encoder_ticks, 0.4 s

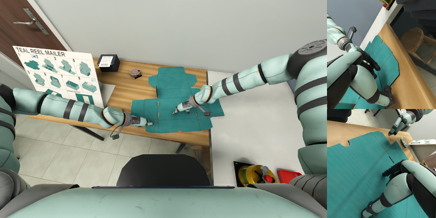R joints 95 47 -126 101 -11 11 72, 421 -101 12, 9 2 -100, -7 100 1, 56, tips 12 -8 104, 12 84 105, 5 37 62. L joints 73 62 -109 122 -5 -10 59, 341 94 20, 19 -20 -96, -3 98 -21, 25, tips 13 -13 91, 13 -65 91, 5 -37 63. Torso joints 250. Base. Head 0 53. Camera 122 1 580, 50 0 -87, 0 -100 0
3125,2583,614,3195,1919,2170,2864,56,12,-8,104,12,84,105,5,37,62,2884,2753,804,3431,1993,1935,2720,25,13,-13,91,13,-65,91,5,-37,63,250,0,0,2048,2047,2655

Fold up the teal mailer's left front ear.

3110,2573,615,3178,1917,2172,2860,42,14,-5,105,14,85,105,5,37,62,2879,2740,804,3412,1991,1942,2717,25,13,-13,91,13,-65,92,5,-37,63,250,0,0,2048,2047,2655
